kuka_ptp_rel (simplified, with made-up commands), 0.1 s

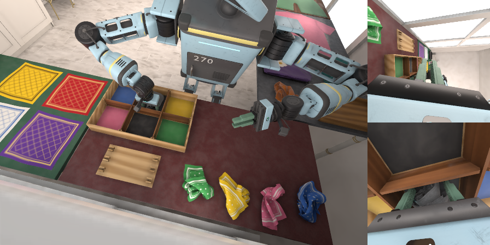R joints 94 67 -102 134 73 -78 70, 279 -281 27, -17 -1 -98, -1 -100 1, 70. L joints 120 71 -110 135 160 1 174, 437 119 294, 45 -88 -18, -22 -30 93, 12. Torso joints 446. Base. Camera 785 -43 793, -51 -4 -86, -22 97 9

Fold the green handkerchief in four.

R: PTP_REL {A1 0.24, A2 0.07, A3 0.19, A4 0.08, A5 0.35, A6 -0.23, A7 -0.08}
